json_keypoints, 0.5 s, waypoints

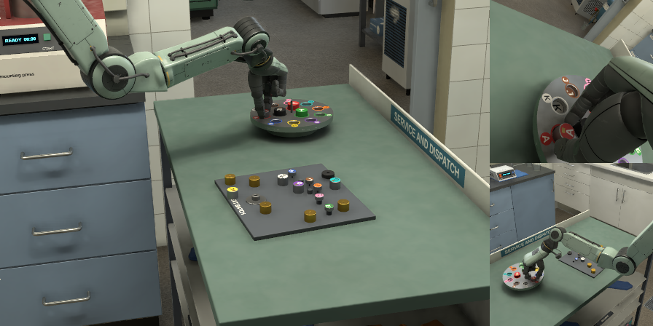R 669 210 949, 3 5 -100, 63 78 5, 10, tips 20 36 149, 21 76 150, 8 54 76, -13 51 68. Base. Camera 75 -1654 1640, 25 88 -39, 96 -29 -3
{"arm": {"points": [665.8, 204.1, 1068.3, 660.0, 197.9, 947.7, 678.9, 221.3, 949.3], "thumb": [19.7, 35.7, 148.5], "index": [20.7, 76.1, 150.3], "middle": [8.2, 53.8, 76.1], "ring": [-13.4, 50.9, 68.0]}, "base": [0.0, 0.0, 0.000]}

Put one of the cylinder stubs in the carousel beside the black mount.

{"arm": {"points": [665.9, 204.1, 1068.4, 657.4, 194.6, 947.5, 681.6, 224.5, 949.7], "thumb": [19.7, 29.9, 148.5], "index": [19.6, 82.2, 150.4], "middle": [8.2, 51.8, 80.1], "ring": [-13.4, 49.7, 72.9]}}
